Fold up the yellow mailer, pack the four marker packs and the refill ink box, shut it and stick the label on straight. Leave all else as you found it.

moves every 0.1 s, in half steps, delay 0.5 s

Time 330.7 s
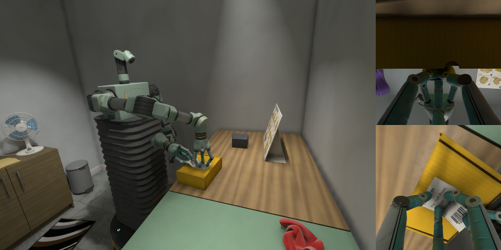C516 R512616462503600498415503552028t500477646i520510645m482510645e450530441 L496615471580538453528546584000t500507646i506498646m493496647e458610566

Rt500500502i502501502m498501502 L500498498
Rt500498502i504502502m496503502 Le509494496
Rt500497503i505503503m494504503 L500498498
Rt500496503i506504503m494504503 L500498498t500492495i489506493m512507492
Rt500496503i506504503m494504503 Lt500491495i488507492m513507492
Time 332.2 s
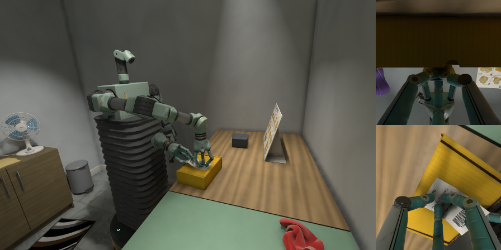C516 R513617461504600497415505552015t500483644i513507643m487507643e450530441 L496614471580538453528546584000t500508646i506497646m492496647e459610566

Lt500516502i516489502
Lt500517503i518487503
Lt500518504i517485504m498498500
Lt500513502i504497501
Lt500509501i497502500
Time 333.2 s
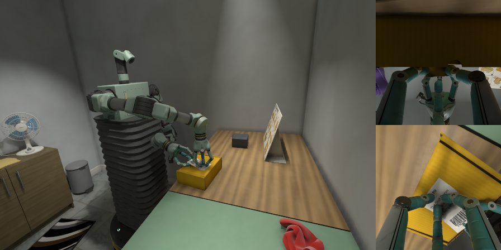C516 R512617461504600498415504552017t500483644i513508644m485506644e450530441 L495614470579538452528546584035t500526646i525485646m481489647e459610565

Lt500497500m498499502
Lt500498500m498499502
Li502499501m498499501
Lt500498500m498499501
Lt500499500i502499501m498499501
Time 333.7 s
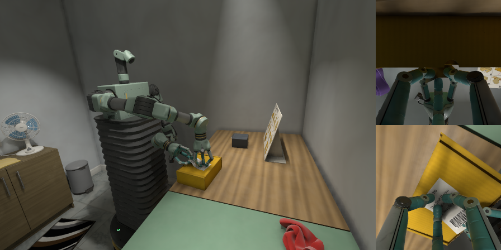C516 R513617461503600498415504552017t500483644i514509644m485507644e450530441 L496614471580538453528546584014t500520645i513492642m492496641e459610566

Li502499501m498498501
Lt500499500i502499501m498499502
Li502499501m498499501
Lt500499500i502499501m498499501
Lt500501500i502499501m496497501
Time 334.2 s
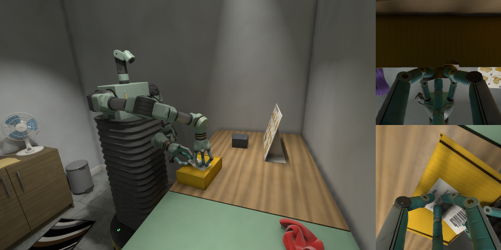C516 R512617461503600498415504552017t500483644i514509644m485507644e450530441 L496614471580538453528546584019t500520646i517490645m489494644e459610566

Lt500503500i503498501m493496501
Lt500504500m493496501
Lt500504500
hold
Lt500504501
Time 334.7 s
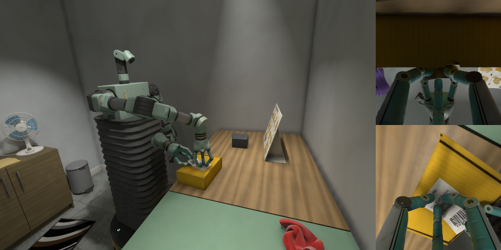C516 R512617461504600498415504552017t500483644i514509644m485507644e450530441 L496614471580538453528546584023t500521646i519489646m487492646e459610566

hold
Lt500500501
Lt500499500
hold
hold
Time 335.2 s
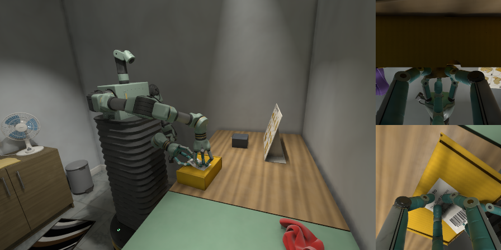C516 R512617461504600498415504552017t500483644i514509644m485507644e450530441 L496614471580538453528546584032t500523646i522488647m479488647e459610565

Le510496500
Le524492497
Le536486497
L498498502
L495498505
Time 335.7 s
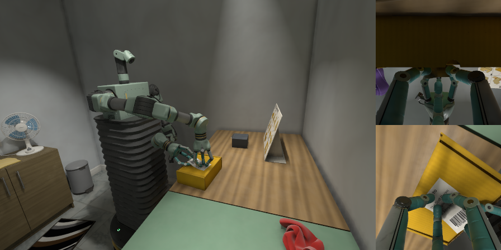C516 R512617461504600498415504552017t500483644i514509644m485507644e450530441 L496614471580538453528546584034t500525647i522487647m479488647e459610566

L489498506
L487498507
L486498509
L488498509
L486498509
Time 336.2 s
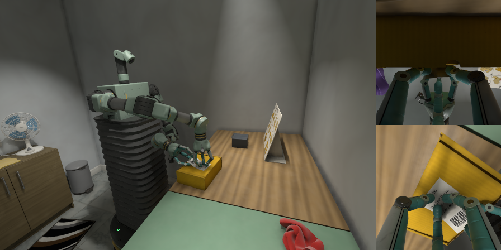C516 R513617461504600498415504552017t500483644i514509644m485507644e450530441 L496614471580538453528546584034t500525647i522487647m479488647e462608565

L488498509
L486498509
L489498506
hold
hold
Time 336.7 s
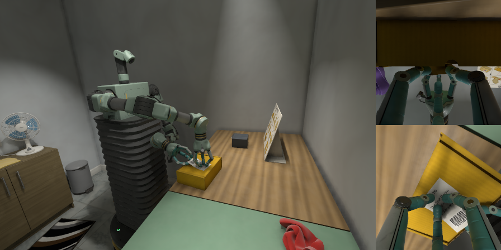C516 R512617461504600498415504552017t500483644i514509644m485507644e450530441 L493614472580538453528546584034t500525647i522487647m479488647e461609566

hold
L497498496
L496498491
L495498485
L496498482
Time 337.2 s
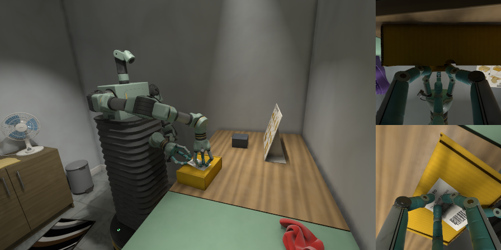C516 R512617461504600498415504552017t500483644i514509644m485507644e450530441 L491614474580538453528546584034t500525647i522487647m479488647e460610567

hold
L498498492
hold
hold
hold
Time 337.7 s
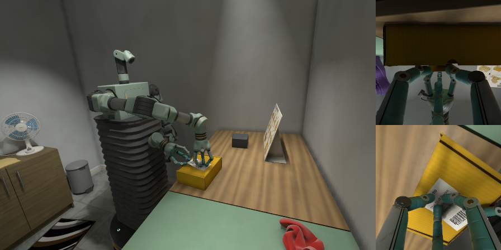C516 R512617461504600498415504552017t500483644i514509644m485507644e450530441 L491614472580538453528546584034t500525647i522487647m479488647e459610565

R492520502501496504500 L491498506
R492520502501494504500 L486496513500502500500e508500511
R492520502501492504500 L495496527500510500500e534496534
R492520502500490502500 L514496540500520500500
R492520502500488502500 L531496549500526500500
R493520504500488502500 L539496551500530500500
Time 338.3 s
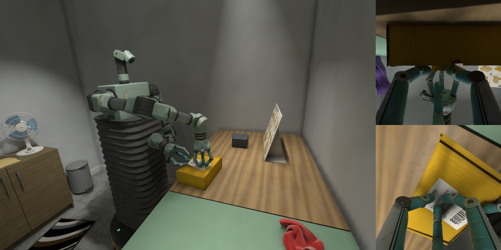C516 R512617461504600498415504552017t500483644i514509644m485507644e450530441 L490614471580538453528546584034t500525647i522487647m479488647e459610564

R493520504501490504500 L542498553500532500500
R492520502501490504500 L545498552500532500500
R492520502501490504500 L546498554500532500500e599432604
R492520502500488502500 L547498551500532500500
R492520502500488502500 L543498540
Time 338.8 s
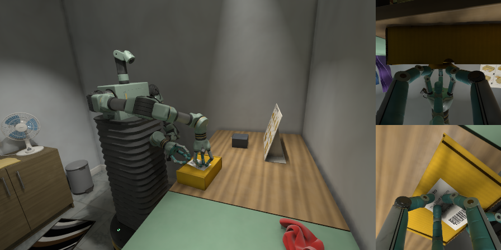C516 R512617461504600498413504548017t500483644i513509644m484506644e450531441 L491613475576538447535546582034t500525647i522487647m479488647e465609572

R492520502500488502500 L538500527500514500500
L534500515
L531500510
L522500506
hold
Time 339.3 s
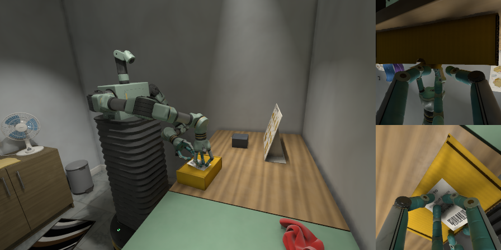C516 R513617461503600498409504542018t500483644i513510644m484506644e449531440 L500613486561537431553546571034t500525647i522487647m479488647e486596595

L504498501
hold
hold
hold
L504500491500514500500
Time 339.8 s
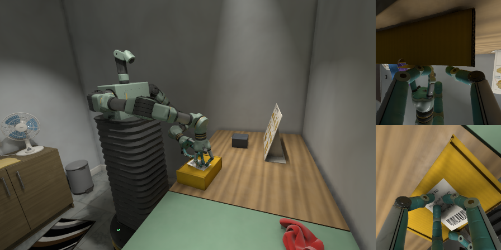C516 R513617461504600498408504539018t500483644i513511644m484505644e449531440 L506614489559537428555546569034t500525647i522487647m479488647e490592599

L511500485500528500500
L518502480500538500500
L520502479500540500500
L515500485500532500500
hold
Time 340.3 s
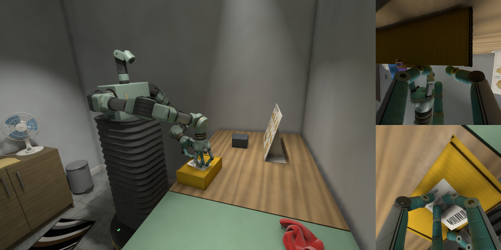C516 R513617461504600498408504539018t500483644i513511644m484505644e449531440 L506613489559537428555546569034t500525647i522487647m479488647e490592599

hold
hold
hold
hold
hold
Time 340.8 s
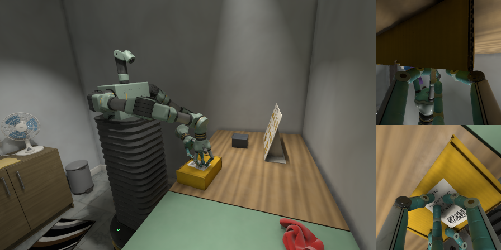C516 R513617461503600498408504539018t500483644i513511644m484506644e449531440 L509614486541537417569546555034t500525647i522487647m479488647e498582603

hold
hold
L500500498
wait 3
L498498498
L495498497
L493498493
L490498492
L490498492
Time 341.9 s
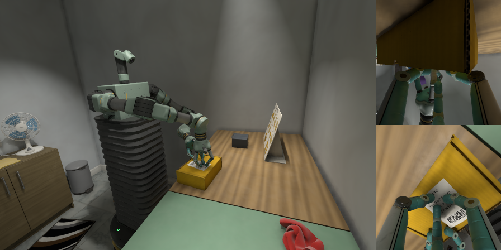C516 R513617461503600498408504539018t500483644i513511644m484506644e449531440 L509614486539537416571546554034t500525647i522487647m479488647e499581603

L490500492
L490500492
L490500492
L492498491
L493498493
hold
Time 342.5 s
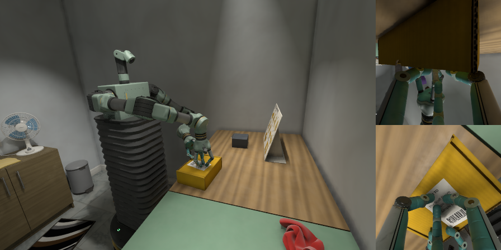C516 R513617461503600498408504539018t500483644i513511644m484506644e449531440 L508614484539537416571546554034t500525647i522487647m479488647e498582602

hold
hold
R492504502 L504488507
R491488498502500502500t500498503i503499503m500504503 L510476516502500502500t500503500i503498500m496498500e519472512
R487482484513502495500t500499503i502498503m501503503 L513468526514502507500t500512500i511494500m489494500
